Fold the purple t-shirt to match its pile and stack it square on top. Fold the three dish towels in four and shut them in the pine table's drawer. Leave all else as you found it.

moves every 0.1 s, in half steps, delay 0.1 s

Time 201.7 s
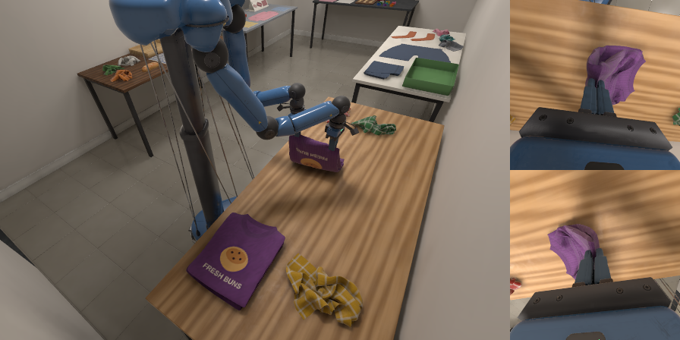C543 R586695494503600502438504422008e508651476 L549695523508600494562499578005e482663569

R500460480501518492500 L520460498505516487500
R500464478503516490500 L518462498505516487500
R500466478503516490500 L518464498504516485500
R498466480501518490500 L520468498504516485500
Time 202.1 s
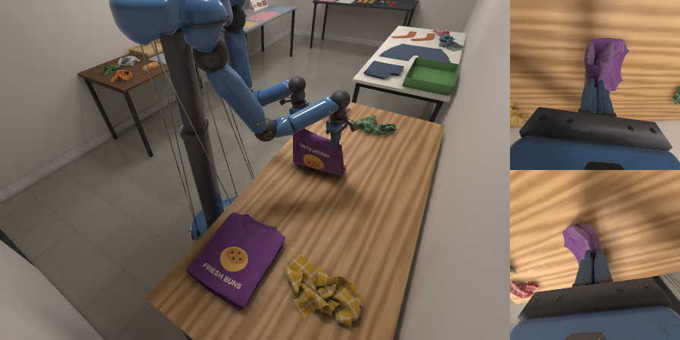C543 R587686489509599503429509430007e506652474 L553686523517598495571491570005e485663567

R500466480501518490500 L520468500504516485500
R500468480503516490500 L520468498506516485500
R498470480503516490500 L522468498506516485500
R498470480503518490500 L522468496505516487500
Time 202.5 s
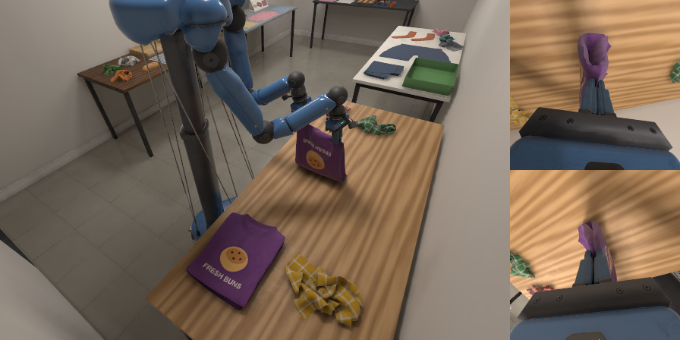C543 R586679485518598503421516440007e504654473 L558679523527596496577481560005e486662566

R498468480501518490500 L520468496505518487500
R498468480503518490500 L522468496506518485500
R498470482503516490500 L524468495507516487500
R498468482505516491500 L524468495507516491500
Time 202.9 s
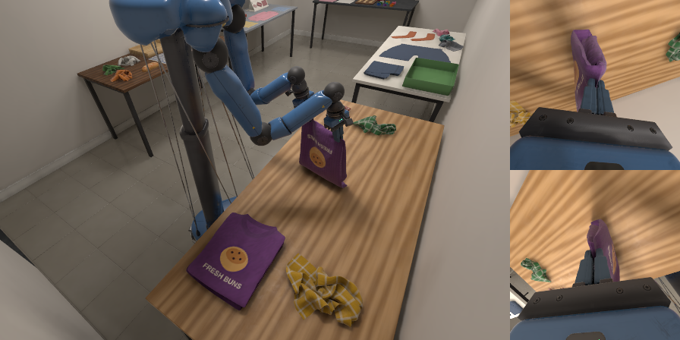C543 R586671480527596502415525453007e501655471 L564671522537593496582469547005e490662563

R498466482507518491500 L526468495507518491500
R500466482507518489500 L528466495507518491500
R500466482507518489500 L527466493509516493500
R498466482507518491500 L529466493509516493500
